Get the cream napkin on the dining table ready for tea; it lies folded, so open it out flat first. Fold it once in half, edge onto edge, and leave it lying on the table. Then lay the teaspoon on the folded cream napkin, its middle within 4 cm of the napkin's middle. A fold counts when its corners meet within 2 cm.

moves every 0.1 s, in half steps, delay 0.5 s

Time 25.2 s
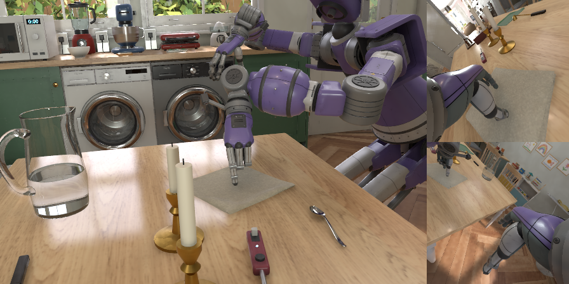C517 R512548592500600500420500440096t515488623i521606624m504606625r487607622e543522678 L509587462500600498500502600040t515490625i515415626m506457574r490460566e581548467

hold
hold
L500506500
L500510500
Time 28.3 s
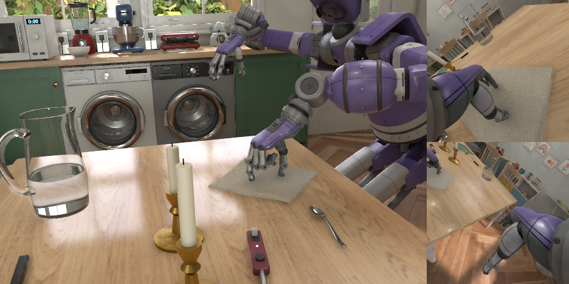C517 R512548592500600500420500440096t515488623i521606624m504606625r487607622e543522678 L530591470498600500596502527040t514491624i515415625m506457575r490460566e627534454

L522506505502536501500t501503500
L522506505502538501500
L522506505500536500500
L521506507500536500500
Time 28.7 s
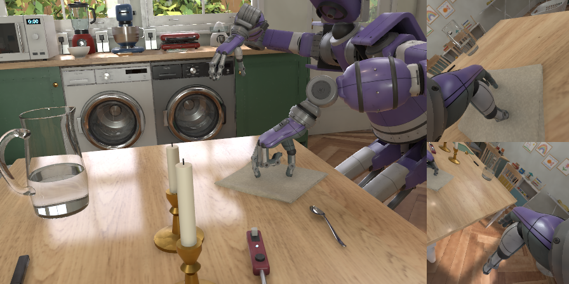C517 R512548592500600500420500440096t515488623i521606624m504606625r487607622e543522678 L534591471499600500600501499040t515491625i515415625m506457575r490459566e631530455

L519506508502534501500
L515506504502522501500
L507506501t501503499
hold
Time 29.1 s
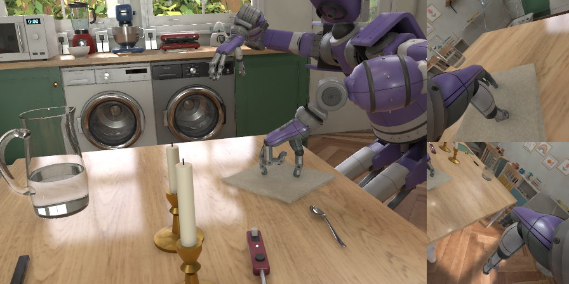C517 R512548592500600500420500440096t515488623i521606624m504606625r487607622e543522678 L539591473499600500596501472041t515491625i515415625m506457575r490459566e634528455

hold
Lt501502500
L502504501501502498500
L504504501500510497500
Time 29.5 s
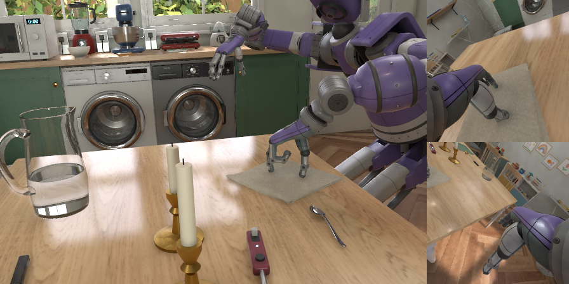C517 R512548592500600500420500440096t515488623i521606624m504606625r487607622e543522678 L542591474498600500589502454041t515492624i515415625m506457575r490460566e635528455

L506504502498520496500t502501501
L507504504498524499500
L509504505500526500500t502500501i500500501
L510504503500528500500t501500500
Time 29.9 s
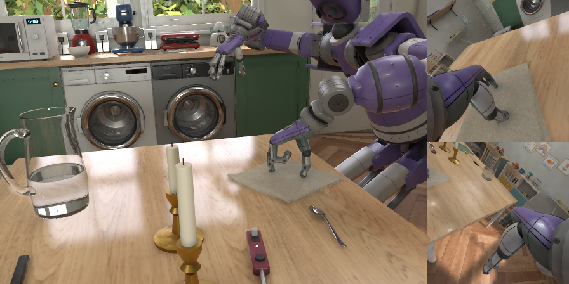C517 R512548592500600500420500440096t515488623i521606624m504606625r487607622e543522678 L542591474499600501589501454042t515493624i515415625m506457575r490460566e634528455

L512506505500528500500t501500500i500501501
L511506506500528500500t499498500i501504500m500500499r500500499
L512506505501528498500t498494500i501509500m500500497r500500497
L512506505500528497500t498489500i501513499
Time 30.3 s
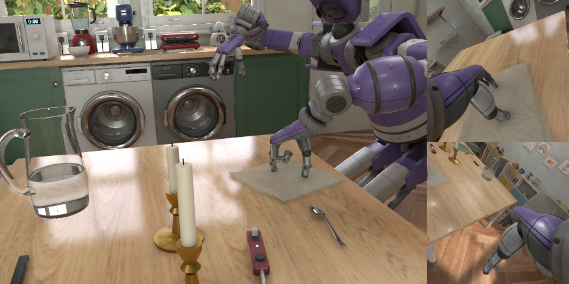C517 R512548592500600500420500440096t515488623i521606624m504606625r487607622e543522678 L543591474500600500580500440042t517493624i515414625m506457575r490460566e633529455

L510506503498526499500m500500497r500500497
L506506502500516500500m500500497r500500497
Li501504500m500500497
Lm500500497r500500497
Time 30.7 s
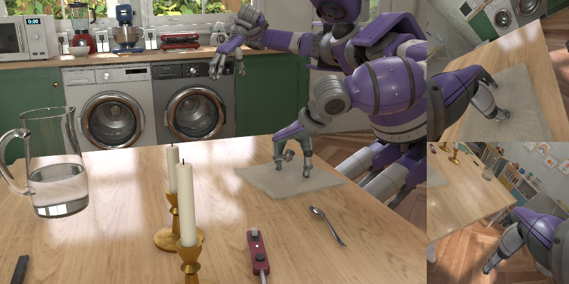C517 R512548592500600500420500440096t515488623i521606624m504606625r487607622e543522678 L545591476500600500566500425039t517491624i515416626m506457574r490459565e631530455

Lr500499498
Li500501500r500499500
Lm500500501r500500502
Lm500500502
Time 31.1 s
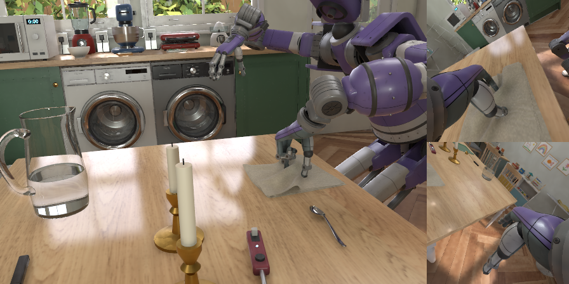C517 R512548592500600500420500440096t515488623i521606624m504606625r487607622e543522678 L547591476500600500557500418027t515484625i515426625m506457570r490459562e630531455

Lm500500503r500501502
Lr500500502
Lm500500502
hold
Lt500499500m500500501r500500501
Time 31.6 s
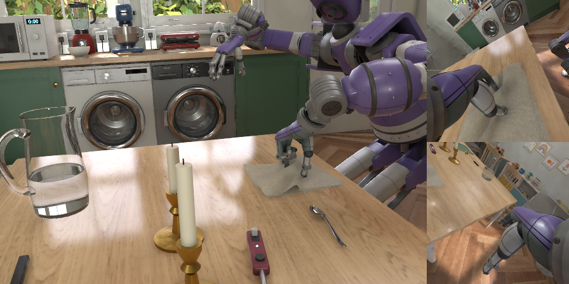C517 R512548592500600500420500440096t515488623i521606624m504606625r487607622e543522678 L547591476500600500557500418026t515483625i515427625m506457569r490459562e630531454

Lt499500500i500499501m500500501
Lt500505500i500493501m500500502r500501502
Lt500509500i500488500m500500502
L501506498t500510500i500486500
Lt500509500i500487500
Lt500507500i500491500
Lt500506499
Li500496499
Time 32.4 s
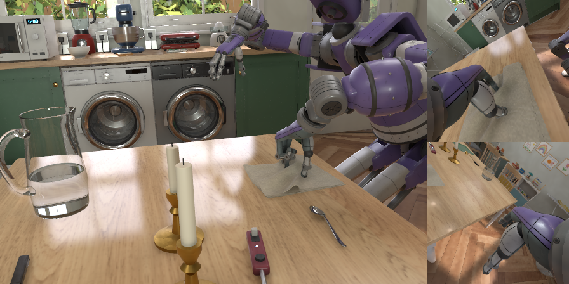C517 R512548592500600500420500440096t515488623i521606624m504606625r487607622e543522678 L547591476500600500557500417032t515486625i515423626m506457573r490460565e630531454

Lt500500499i500499500
Lt500493500i500505500m500500499r500500499
Lt500487500i500511500m500500497r500500497
hold
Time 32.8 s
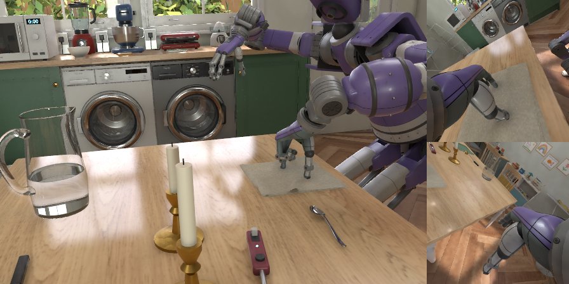C517 R512548592500600500420500440096t515488623i521606624m504606625r487607622e543522678 L547591476500600500556500417045t515494624i515411626m506457574r490460565e630531455

Lm500500497r500500497
Lt500495500m500500497r500500497
Lm500500497r500499498
Lt500498500
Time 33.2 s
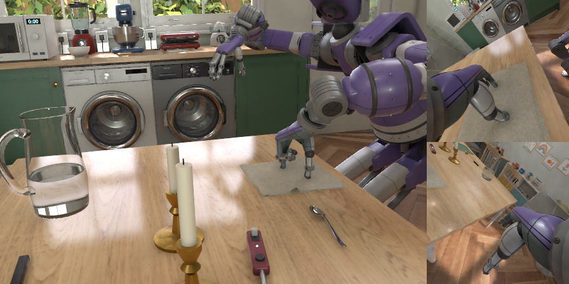C517 R512548592500600500420500440096t515488623i521606624m504606625r487607622e543522678 L547591476500600500556500417041t515491624i515414625m506457573r490460564e630531455

Lm500499500r500499501
Lm500500502
Lr500500502
L500504500498496499500i500502500m500500502
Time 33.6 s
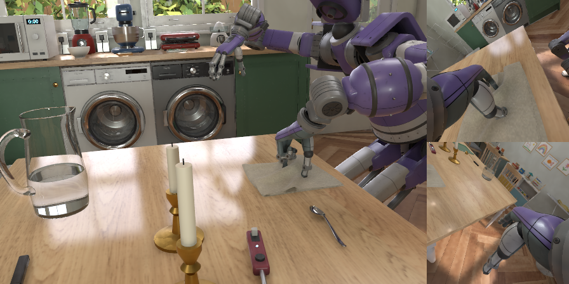C517 R512548592500600500420500440096t515488623i521606624m504606625r487607622e543522678 L547591476500600500556500417030t515483624i515419625m506457568r490460560e630531455

L498504499498490499500t500500501m500500502r500501502
L498504496500484500500
L498504496500482500500m500500502
L500504497500484500500r500500501
L500502497500490500500t501500500i500501500
hold
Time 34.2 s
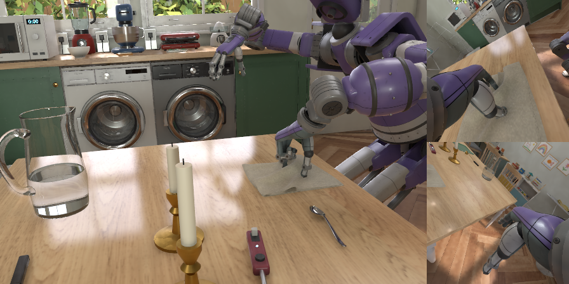C517 R512548592500600500420500440096t515488623i521606624m504606625r487607622e543522678 L547591476500600500559500420030t515483624i515420625m506456571r490459563e630531455

L500502500500498500500
Li500501500
hold
Lt500499500
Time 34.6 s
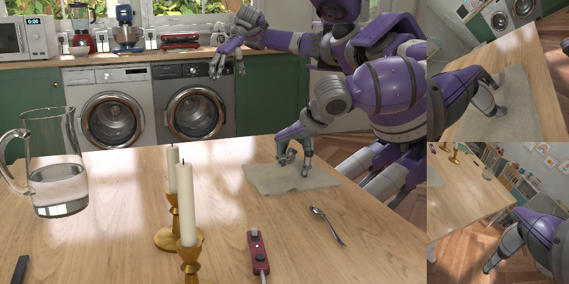C517 R512548592500600500420500440096t515488623i521606624m504606625r487607622e543522678 L546591475500600500568500426029t514482625i515421625m506456573r490460564e632529455

L500490500t501495499i501506500
L501474498t501490498i501510499m500500497r500499498
L511466486500494500500t501488498i501512499r500500497
L530466467502484501500t500504501i499498501m500500502r500500502e543476507
L543476455503478503500i499494501
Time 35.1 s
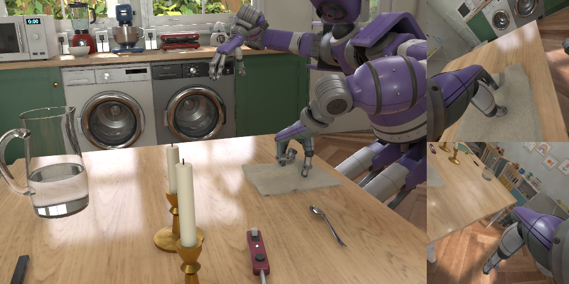C517 R512548592500600500420500440096t515488623i521606624m504606625r487607622e543522678 L546591475500600500568500427028t515482625i515422625m506456573r490460564e633529455

L546484450505476504500
L530494470502484501500
L509498489500494500500
L500502500
